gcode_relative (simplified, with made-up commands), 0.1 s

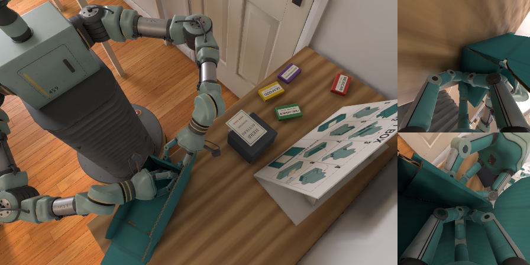R 605 102 27, 21 88 -44, 89 2 46, 3, tips 0 4 141, -9 11 141, -9 -6 146. L 582 121 26, 9 -72 -69, 80 -36 48, 12, tips 0 3 139, 5 -6 142, -26 -16 144. Base. Camera 854 57 804, -37 23 -90, 65 76 -7

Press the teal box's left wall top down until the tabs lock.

T1 G91 G1 X2.3 Y-3.4 Z1.3 A0.0 B0.0 C0.0 S0.0
T1 M100 (thumb) 0.0 1.1 -0.7
T1 M100 (index) -0.8 -1.1 -1.1
T1 M100 (middle) 1.7 -0.8 -0.6
T2 G91 G1 X-2.0 Y3.6 Z0.6 A0.0 B0.0 C0.0 S12.2
T2 M100 (thumb) 0.0 2.1 1.4
T2 M100 (index) 2.0 -0.6 1.9
T2 M100 (middle) -2.6 -1.4 1.0
